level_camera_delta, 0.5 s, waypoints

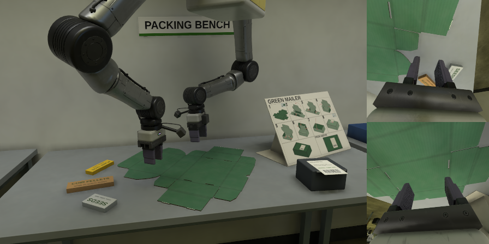R 56 320 1057, 8 100 -4, 43 0 90, 70. L -110 321 827, 0 100 0, -42 0 -91, 36. Base. Camera 1245, -1 24 97, 100 3 0

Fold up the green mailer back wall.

R495560500 L495560500 B500500500
